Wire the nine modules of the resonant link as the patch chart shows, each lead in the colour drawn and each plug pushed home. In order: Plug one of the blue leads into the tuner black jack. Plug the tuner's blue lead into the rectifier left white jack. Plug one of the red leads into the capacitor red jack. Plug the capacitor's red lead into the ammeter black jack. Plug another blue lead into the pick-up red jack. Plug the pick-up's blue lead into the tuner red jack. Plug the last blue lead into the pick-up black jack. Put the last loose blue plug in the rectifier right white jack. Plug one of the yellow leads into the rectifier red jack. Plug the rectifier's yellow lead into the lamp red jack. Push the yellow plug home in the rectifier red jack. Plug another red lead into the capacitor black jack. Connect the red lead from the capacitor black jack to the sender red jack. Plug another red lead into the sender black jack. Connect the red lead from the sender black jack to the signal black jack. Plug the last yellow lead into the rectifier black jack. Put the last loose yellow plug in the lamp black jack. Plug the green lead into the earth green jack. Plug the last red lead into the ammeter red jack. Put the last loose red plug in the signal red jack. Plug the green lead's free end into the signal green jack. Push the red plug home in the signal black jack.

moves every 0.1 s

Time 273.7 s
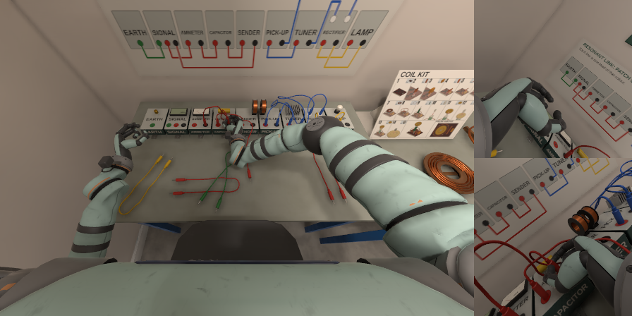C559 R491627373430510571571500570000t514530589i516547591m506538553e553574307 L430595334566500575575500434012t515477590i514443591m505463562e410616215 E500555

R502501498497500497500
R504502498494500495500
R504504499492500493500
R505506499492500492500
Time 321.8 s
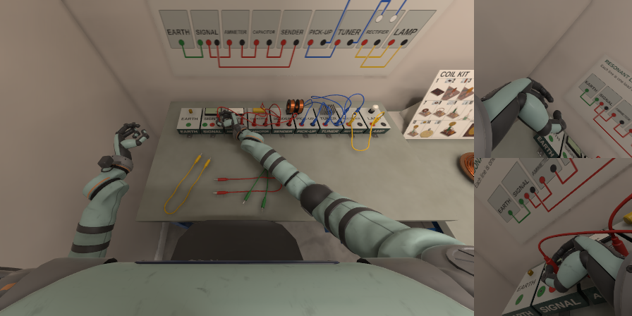C559 R481624373404510527527500596000t516529590i516546590m505537553e558610279 L430595334566500575575500434012t515477590i514443591m505463562e410616215 E500555

hold
hold
hold
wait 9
R502500501
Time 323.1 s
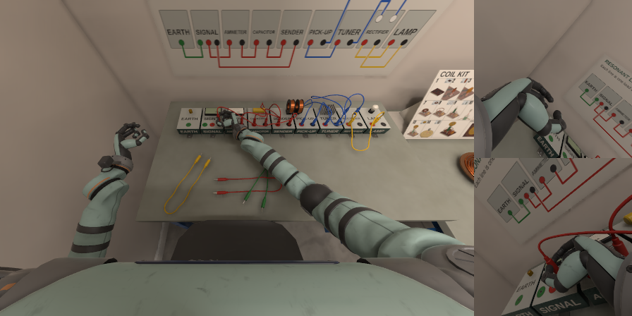C559 R481624373404510527527500596000t516529590i516546590m505537553e558610279 L430595334566500575575500434012t515477590i514443591m505463562e410616215 E500555

R502502502
R501504501
R501506500
R501505499
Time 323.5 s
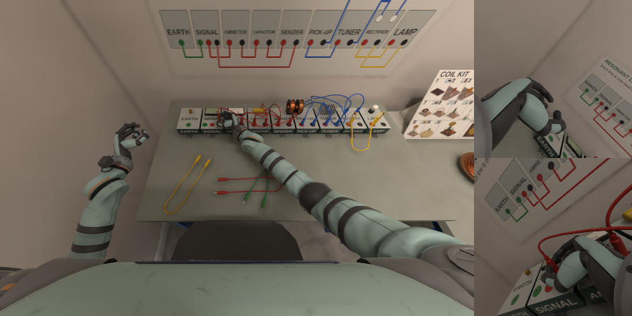C559 R482627374404510527527500596000t516529590i516546590m505537553e557609280 L430595334566500575575500434012t515477590i514443591m505463562e410616215 E500555

R501503499
hold
hold
R501501499499500496500
